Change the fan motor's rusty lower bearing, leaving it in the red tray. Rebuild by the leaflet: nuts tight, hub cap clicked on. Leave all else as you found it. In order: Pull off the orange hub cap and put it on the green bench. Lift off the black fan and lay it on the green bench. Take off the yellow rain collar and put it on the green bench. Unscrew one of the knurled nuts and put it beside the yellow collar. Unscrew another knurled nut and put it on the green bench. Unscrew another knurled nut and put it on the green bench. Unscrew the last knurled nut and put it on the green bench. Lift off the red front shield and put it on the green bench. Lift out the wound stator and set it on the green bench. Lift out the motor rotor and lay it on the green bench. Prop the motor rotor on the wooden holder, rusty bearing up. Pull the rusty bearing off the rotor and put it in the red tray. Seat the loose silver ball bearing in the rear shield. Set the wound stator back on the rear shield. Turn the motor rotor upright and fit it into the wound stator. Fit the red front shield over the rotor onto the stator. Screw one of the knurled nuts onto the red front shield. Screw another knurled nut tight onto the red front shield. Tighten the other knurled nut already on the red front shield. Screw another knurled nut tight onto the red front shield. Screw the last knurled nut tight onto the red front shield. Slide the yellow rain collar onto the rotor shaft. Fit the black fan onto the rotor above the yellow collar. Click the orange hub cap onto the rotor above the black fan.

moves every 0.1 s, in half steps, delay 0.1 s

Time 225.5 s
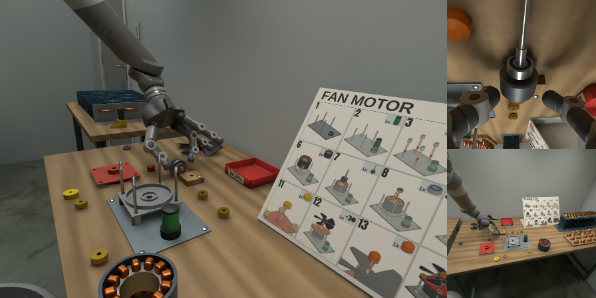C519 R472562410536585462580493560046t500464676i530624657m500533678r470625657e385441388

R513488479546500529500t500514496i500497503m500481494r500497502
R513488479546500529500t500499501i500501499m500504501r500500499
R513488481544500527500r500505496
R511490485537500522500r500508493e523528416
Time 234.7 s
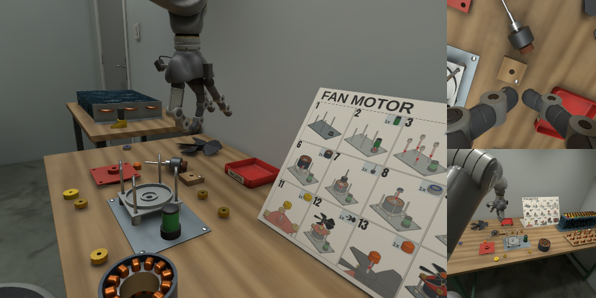C519 R479539407501599510552491585015t500480676i530624657m500518678r470623659e392447360

R474552524520456527500
R474560526520452533500
R476560526518454533500
R481552521512464525500
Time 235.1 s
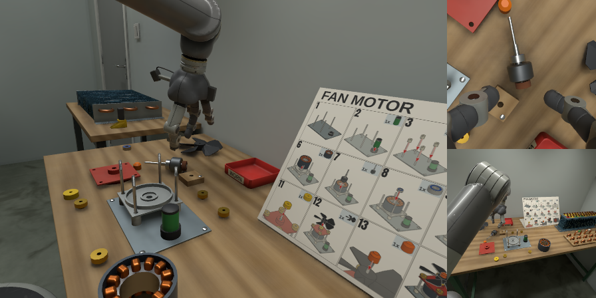C519 R473551412475595521524485596054t500460676i530624657m500538679r470623659e405463359

R487542515507474518500
R493524509503488510500
hold
R498500500500500500500
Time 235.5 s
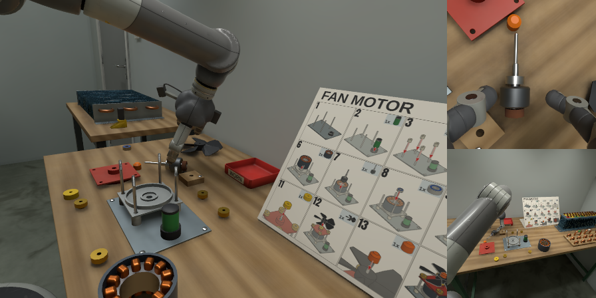C519 R470558415461590520510482598056t500459676i530624657m500539678r470623659e410471363

hold
R500502500
R500518500500498500500
R500538498
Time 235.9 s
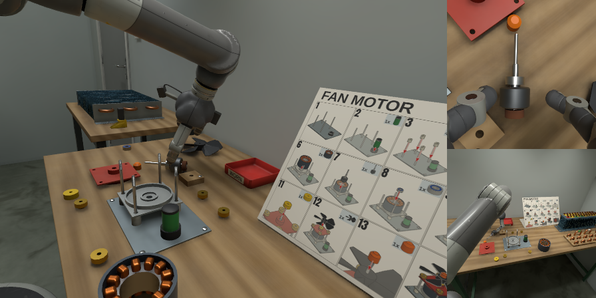C519 R470559415461590520510482598056t500459676i530624657m500539678r470623659e410472363

R500546498
R500540500
R498524500
hold
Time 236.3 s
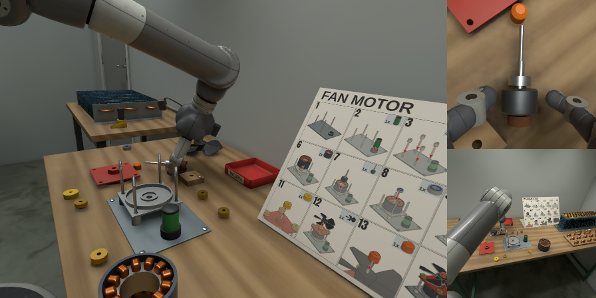C519 R470568415460590520509482598056t500460676i530624657m500539678r470623659e412475363

hold
hold
Rt500505500m500494499r500502498
hold
hold
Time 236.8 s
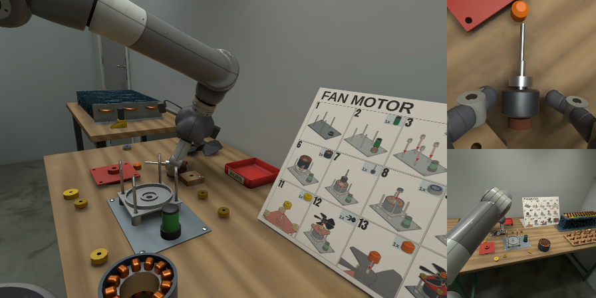C519 R470568415461590519509483598050t500462676i530624657m500535678r470622659e412475363

Rt500505500m500495500
Rt500505500
Rt500505500m500496500
Rt500501500m500496500
Rt500507498i500499501m500489497r500502498
Rt500521493i500494505m500468488r500499501
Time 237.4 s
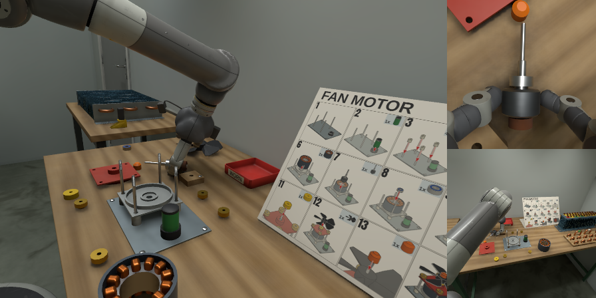C519 R470568415461590520509483598039t500467676i530624658m500529678r470621660e412475363

Rt500535486i500493506m500451475r500496504
Rt500538483i500492506m500448471r500493506
Rt500537484i500492506m500450473r500491507
Rt500531488i500492506m500457479r500492506
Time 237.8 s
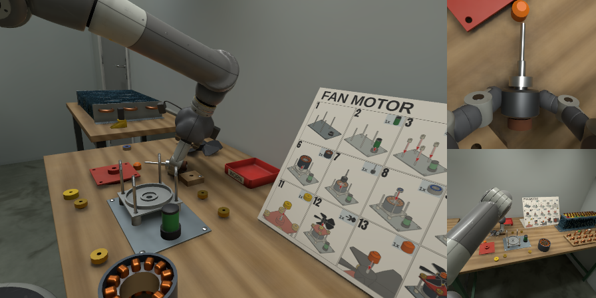C519 R470568415461590520509483598036t500468675i530614665m500528677r470614666e412475362

Rt500526491i500492505m500464485r500492506
Rt500520494i500492505m500472490r500492505
R500490500t500518495i500492505m500475491r500495503
R500476500i500492505r500499501e496492496
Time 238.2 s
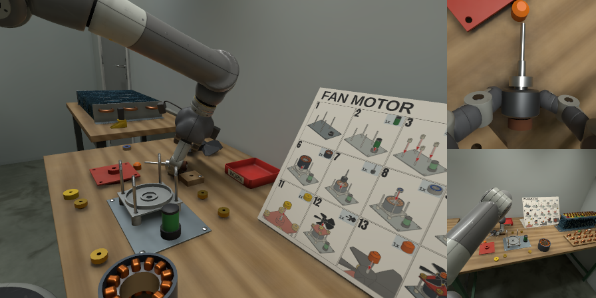C519 R470567415461590520509482598037t500467676i530605671m500528677r470602674e411475362

R500472500t500521493i500492505m500472489r500504497e496492496
R500482500t500525492i500493504m500466486r500506496
R502492500t500529489m500461482
Rt500532487i500498501m500456478
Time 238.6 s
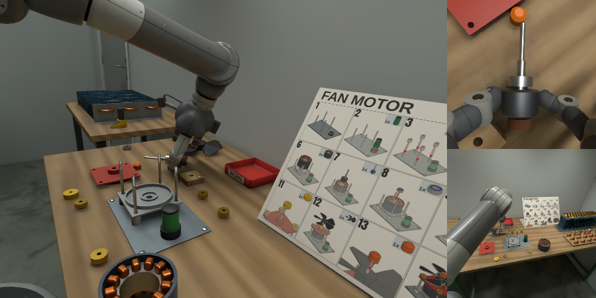C519 R470564415461590520509482598037t500468676i530598675m500528677r470602674e411474362

Rt500535485m500452474
R504486498497500490500t500538483m500447470
R513468491496502470500
R523452482493504454500
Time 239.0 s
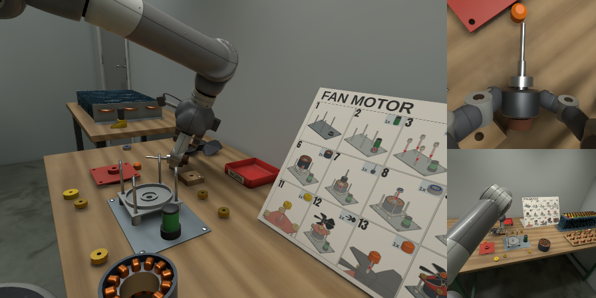C519 R472562414470594518508483598036t500468675i530597676m500528677r470603674e407467360

R530448476493504448500
R536452476490504447500
R540458471490506445500
R538462471490508445500e434432496
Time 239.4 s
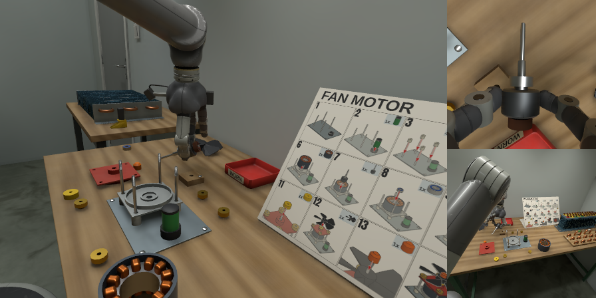C519 R482551408516598511506488599036t500468675i530597676m500528677r470603674e392449356

R534470472488508445500
R527478478489506451500
R515484487491506458500
R509490489492506464500
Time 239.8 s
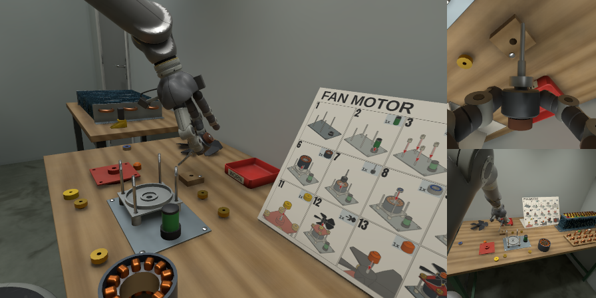C519 R488547403549587502508493599036t500468675i530597676m500528677r470603674e380437361

R503492490492506468500
R500494494492504474500
R496496496495504478500
R496498498495504480500
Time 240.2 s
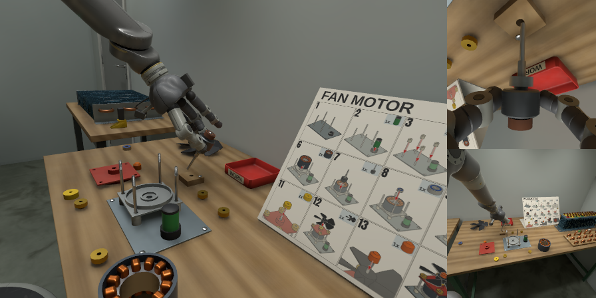C519 R488547402563577497510496599036t500468675i530597676m500528677r470603674e374432373

R494500498495504480500
R494498498495502482500e488496537
R496498500497502490500
hold
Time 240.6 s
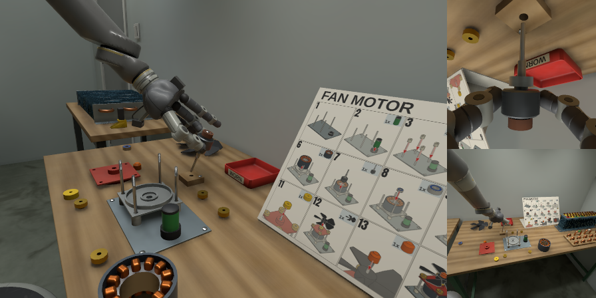C519 R487547402572569493512497599036t500468675i530597676m500528677r470603674e371430380

hold
hold
hold
hold
R500502498
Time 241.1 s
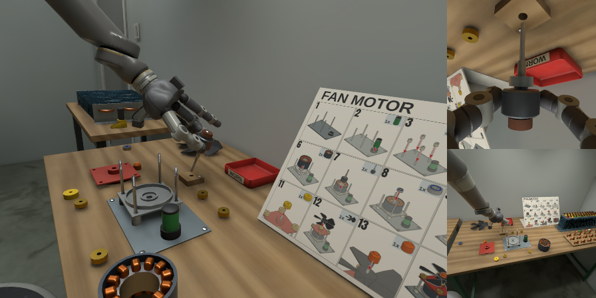C519 R488547402572570493512497599036t500468675i530597676m500528677r470603674e371431380

R498506498
R498508500
R498508500
R498508500
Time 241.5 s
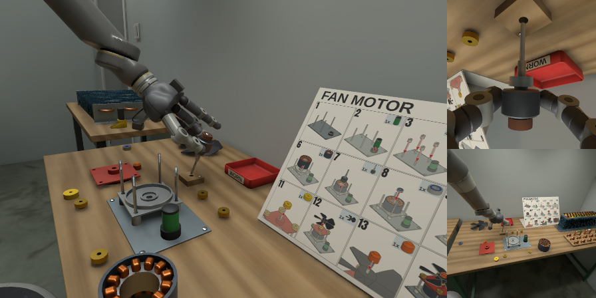C519 R488549402572570493512497599036t500468675i530597676m500528677r470603674e373431380

R498506500
R498506500
R498506500
R498506500
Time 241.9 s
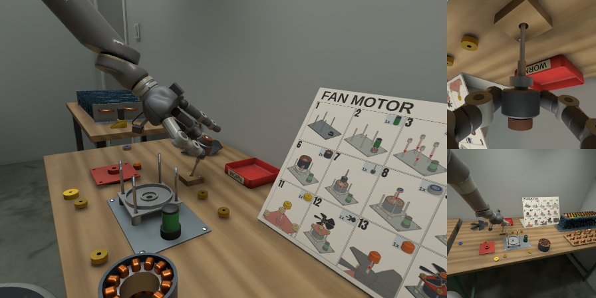C519 R487551402572570493512497599036t500468675i530597676m500528677r470603674e374432380

R496506500
hold
hold
R500498500
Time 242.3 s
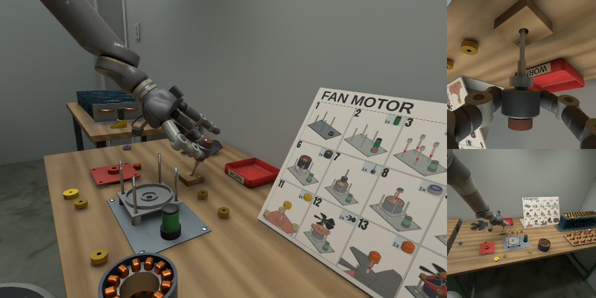C519 R487552402572570493512497599036t500468675i530597676m500528677r470603674e374432380

R504502498501500508500
R510504497501500514500
R512502497501500516500
R512502497503500516500
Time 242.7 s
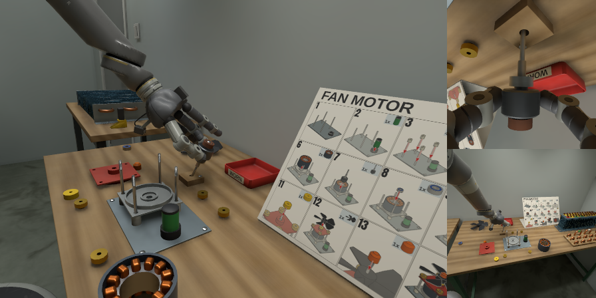C519 R489553401564577494512498599036t500469675i530597676m500528677r470603674e376433381

R512502497503500514500
R510502497503500514500
R504502500503498512500e513508481
R502500500500498504500t500533487m500454477
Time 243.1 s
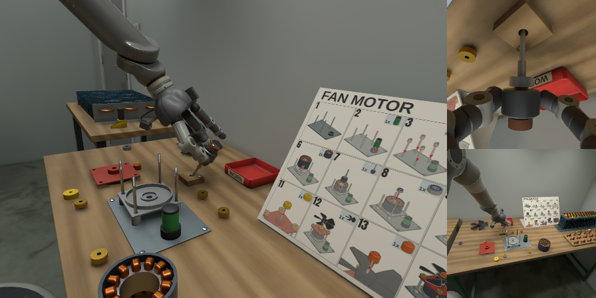C519 R491554401557582496512496599036t500469675i530597676m500528677r470603673e380436375

Rt500514496m500479493r500502499
Rt500499500m500500501r500501500
Rt500498500m500501500
R498500500t500497500m500502500
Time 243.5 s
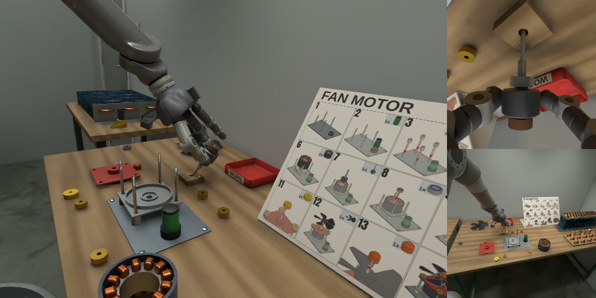C519 R491554401557582496512497599041t500466676i530597676m500530678r470603673e380436376

Rt500497500m500503500r500499501
Rt500492500i500511494m500508500r500509494
Rt500493500i500516490m500508500r500513491
Rt500496500i500516490m500505500r500515489
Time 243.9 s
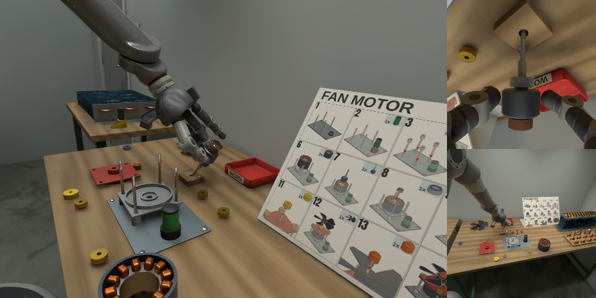C519 R491554401557582496512497599054t500460676i530608669m500538678r470612667e380436376

Ri500514490m500502500r500514489
Ri500513490
Ri500510492r500506495
Rr500503497
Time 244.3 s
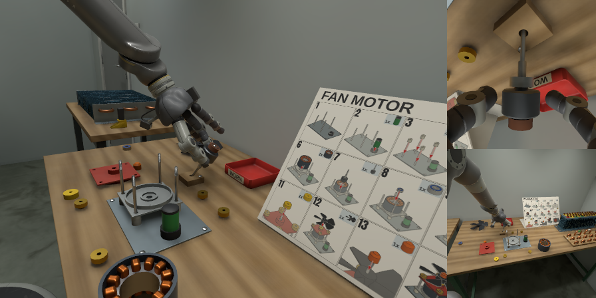C519 R491554401557582496512497599055t500460676i530622660m500538678r470623659e380436376

hold
Ri500501499
Rr500504496
R506494498501500510500r500505496
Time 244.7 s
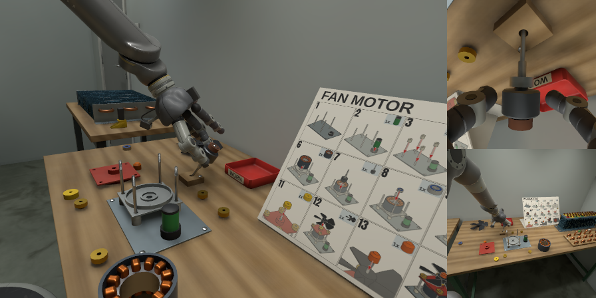C519 R491554401556582495512497599055t500460676i530624657m500538678r470621660e380436376

R510488497503500520500
R514486497504500526500
R518482499504500534500r500501499
R522478499507502544500t500501500m500498500e555550476
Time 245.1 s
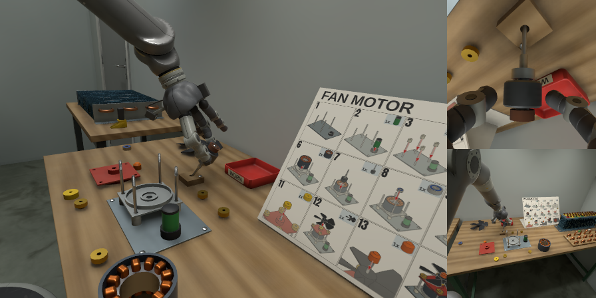C519 R493551401540592497513498599055t500460676i530624657m500538678r470625656e386441367

R520482497509502546500t500505500m500495500e560556502
R514488501509500546500e562562522
R510490501507500542500m500495500e562568534
R512494499504500538500m500496499r500499501e562576536
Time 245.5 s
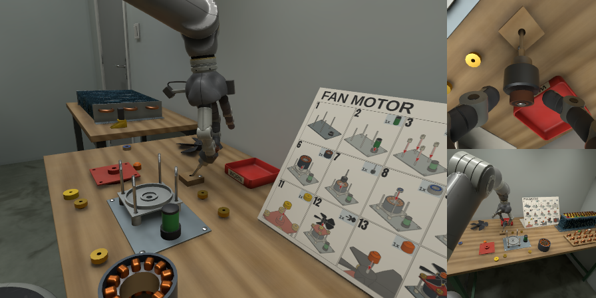C519 R496548400504600504515496599046t500464676i530624657m500533678r470625656e399454370

R510496499504500532500t500514497i500496504m500478494r500496504
R504498502501500518500t500506499i500499501m500490498r500498501
Rt500517495i500495504m500476492r500496503
Rt500495501i500502498m500512503r500503497
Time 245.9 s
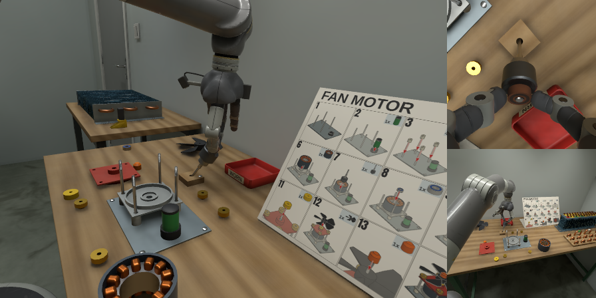C519 R497547401492600505515496599023t500473674i530621660m500519675r470618663e407465374

R502500498500500500500t500494502m500515504r500503497
Rt500491503m500518504r500507494
Rt500495502m500507502r500503497
R498500500t500498501m500500499r500505496
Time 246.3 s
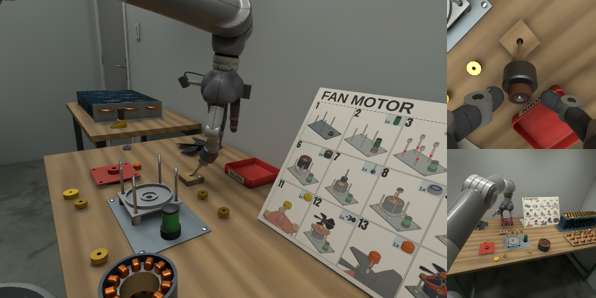C519 R497547401492600505515496599046t500466676i530624657m500535679r470621661e407465374

R498502498m500497499r500504496
R500504498
Rr500505496
Rm500499500
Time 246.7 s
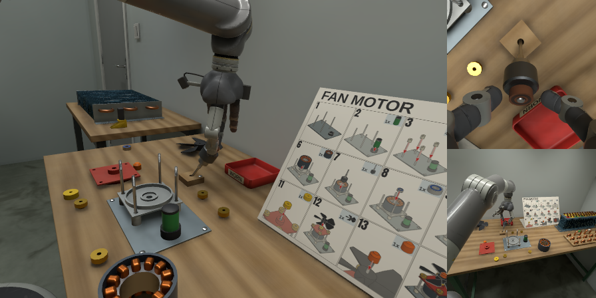C519 R497548400492600505515496599044t500465676i530624657m500532678r470622660e407465374

Rt500506499m500495500r500503497
hold
Rt500506499m500495500
Rt500505500m500495500
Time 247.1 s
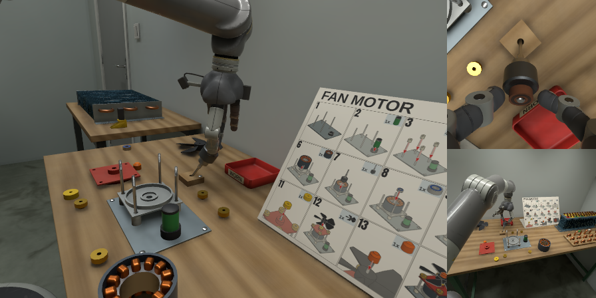C519 R497548400492600505515496599034t500470676i530624657m500528678r470625657e407465374

Rt500504500m500495500
Rt500504500m500495500
Rt500505500m500495500
Rm500495500
Rt500501500m500499500
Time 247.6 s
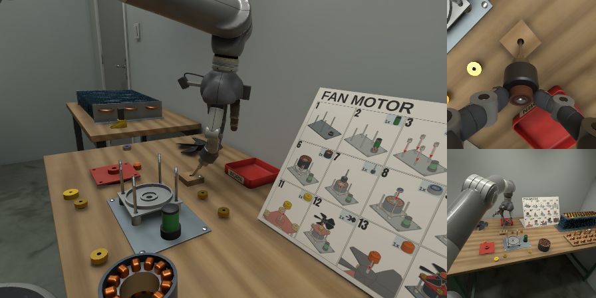C519 R497548400492600505515496599024t500475676i530624657m500522679r470625657e407465374

Rt500516494i500496503m500475489r500496504
Rt500530485i500493506m500455474r500493506
Rt500538479i500492506m500445462r500493506
Ri500492506r500492506
Ri500492506m500443461r500492506
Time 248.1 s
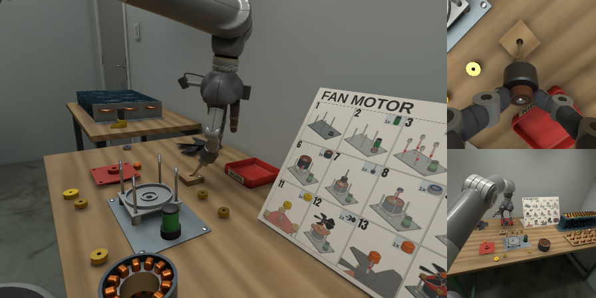C519 R497548401492600506515495599021t500478674i530617663m500522678r470618662e407465374

Rt500536481i500492505r500492506
Ri500492505m500443460r500492505
Ri500492505r500492505
Ri500492505r500492505
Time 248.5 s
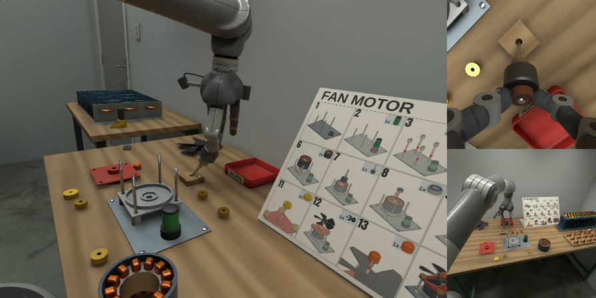C519 R497548401492600507516495599021t500478674i530608669m500522678r470609669e407465373

Ri500492505r500492505
R498498500t500535482i500491504r500493504
R492494501495498492500
R486490501493498484500
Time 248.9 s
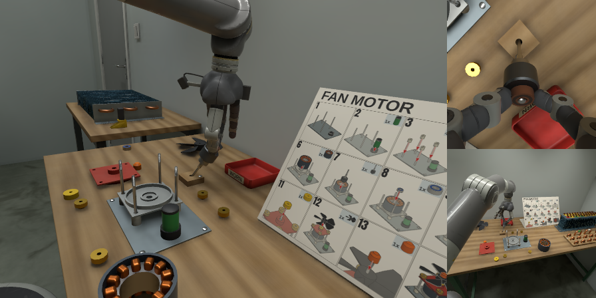C519 R496548401495600506515495599021t500479674i530596675m500523678r470599675e405462373

R482486501493498482500
R484486499495500484500
R490490499497500490500i500499501m500441458r500499500
R496494498496498496500
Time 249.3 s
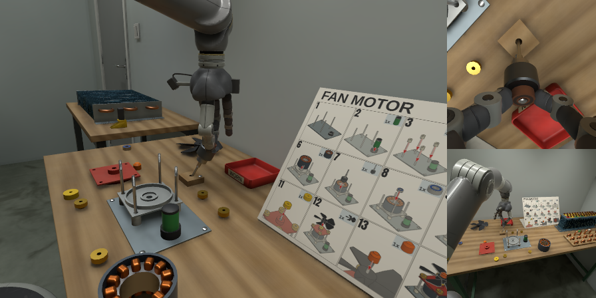C519 R493546401506600504515495599020t500479674i530595676m500523679r470598675e398452371

R502496500486494501500
R502496500482492503500r500497501
R500496496496498500500
R499496490512506499500
